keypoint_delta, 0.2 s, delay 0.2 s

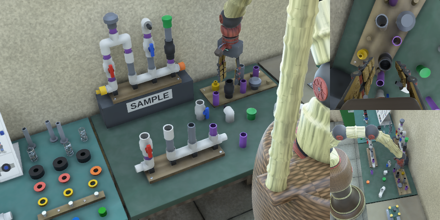R 185 978 1323, 0 100 -1, 78 0 -62, 54. Base. Camera 1087, -6 65 76, 100 9 0

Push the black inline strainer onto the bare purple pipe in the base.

R501515499509500493489500509 B500500500
